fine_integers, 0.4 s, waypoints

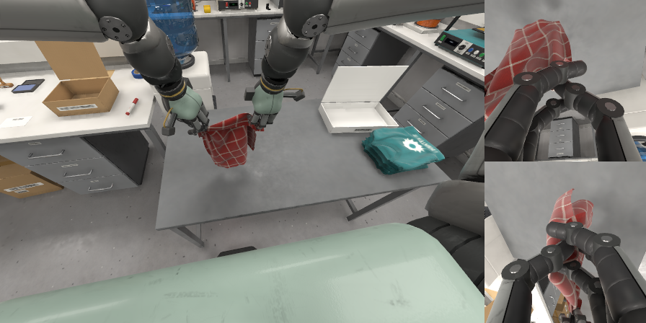R 510 -128 1086, 31 9 -95, -95 3 -31, 0, tips 0 1 140, 23 -9 140, 0 14 149, -23 -11 141. L 511 60 1087, 26 -11 -96, 43 90 1, 0, tips 0 -4 141, 23 12 140, 0 -15 149, -23 7 141. Base. Head -10 55. Camera 126 -13 1428, 56 -10 -82, -17 -98 0
51025,-12838,108590,-19988,20259,-2238,0,0,50,14004,2303,-930,14049,0,1398,14939,-2303,-1129,14074,51150,6030,108726,6397,27907,-711,0,0,-360,14091,2303,1170,14028,0,-1532,14872,-2303,749,14072,0,0,0,-1745,9605

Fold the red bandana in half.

52000,-12855,105211,-19989,20255,-2238,0,0,1336,13153,2303,-933,14039,0,-752,14002,-2303,-1254,13970,52067,5999,105479,6393,27903,-719,0,0,-1891,13032,2303,1225,14017,0,572,14062,-2303,867,14037,2,0,1,-1745,9606
